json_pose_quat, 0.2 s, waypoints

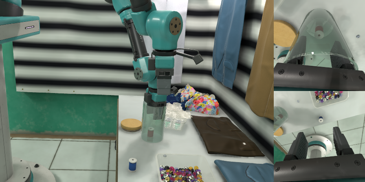R 703 -191 315, 7 0 -100, 0 -100 0, 56. L 695 72 115, 0 0 -100, 43 -90 0, 54. Camera 646 -989 557, -3 95 -31, 100 5 6
{"right": {"position": [0.703, -0.191, 0.315], "rotation": [0.000, -0.999, -0.001, -0.033], "gripper": 0.056}, "left": {"position": [0.695, 0.072, 0.115], "rotation": [0.002, 0.976, 0.219, -0.002], "gripper": 0.054}}

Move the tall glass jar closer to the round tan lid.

{"right": {"position": [0.713, -0.169, 0.268], "rotation": [0.002, -0.998, -0.001, -0.066], "gripper": 0.034}, "left": {"position": [0.695, 0.072, 0.117], "gripper": 0.044}}
